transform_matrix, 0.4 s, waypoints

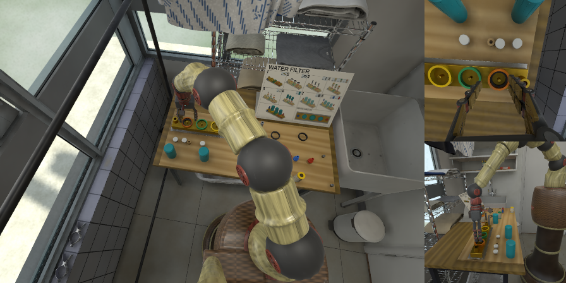R 657 363 103, 0 0 -100, 0 100 0, 67. Base. Camera 44 202 1069, 44 2 -90, 5 -100 0
matrix: -1.000 0.001 -0.003 0.657 0.001 1.000 -0.002 0.363 0.003 -0.002 -1.000 0.103; gripper: 0.067
base: 0.000 0.000 0.000

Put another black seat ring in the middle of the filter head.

matrix: -1.000 0.002 -0.004 0.648 0.002 1.000 -0.001 0.212 0.004 -0.001 -1.000 0.133; gripper: 0.068
